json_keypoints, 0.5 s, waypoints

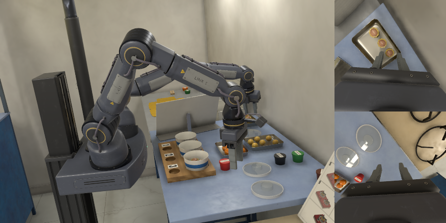R 502 -318 991, 1 0 -100, -50 -86 -1, 49. L 715 364 924, 14 20 -97, 82 -57 0, 38. Base. Camera 329 -1271 1472, -3 96 -29, 99 0 -11
{"right": {"points": [501.2, -318.8, 1111.3, 519.4, -288.2, 991.5, 484.5, -348.2, 991.0]}, "left": {"points": [698.3, 340.2, 1039.9, 739.0, 347.9, 923.7, 691.0, 380.8, 923.6]}, "base": [0.0, 0.0, 0.000]}

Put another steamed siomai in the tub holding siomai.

{"right": {"points": [502.0, -318.4, 1110.9, 519.5, -288.8, 990.8, 484.8, -348.7, 991.0]}, "left": {"points": [698.3, 338.7, 999.6, 737.9, 348.0, 883.0, 688.6, 378.9, 883.2]}, "base": [0.1, -0.1, 0.000]}
